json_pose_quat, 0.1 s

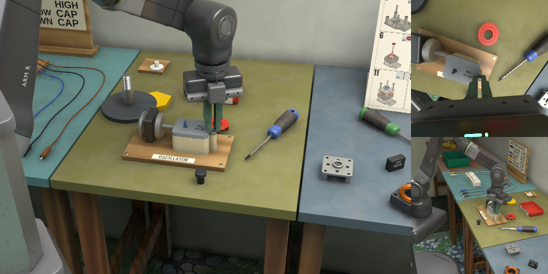R 143 -491 73, 0 0 -100, -30 -95 0, 7. Base. Camera -702 -4 700, 73 -40 -56, -49 -87 -1
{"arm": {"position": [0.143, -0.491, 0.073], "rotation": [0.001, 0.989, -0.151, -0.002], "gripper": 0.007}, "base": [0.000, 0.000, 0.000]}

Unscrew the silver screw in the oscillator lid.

{"arm": {"position": [0.143, -0.491, 0.074], "rotation": [0.001, 0.996, 0.093, -0.002], "gripper": 0.000}}
